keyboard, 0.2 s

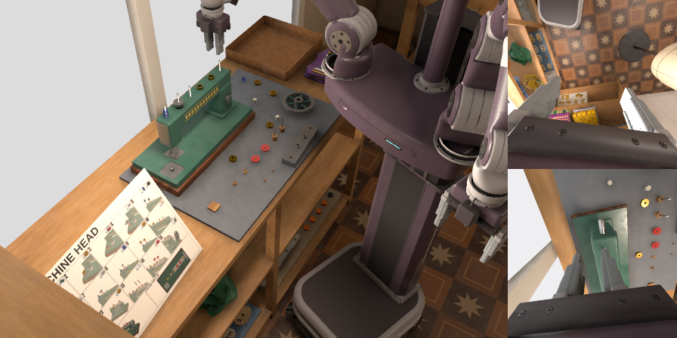R -132 943 1403, -1 100 0, 84 1 -55, 28. L 388 799 567, 0 100 0, 61 0 -79, 94. Base. Camera 1230, -1 73 68, 100 1 0

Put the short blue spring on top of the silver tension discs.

R> d18 f19 w38 q1
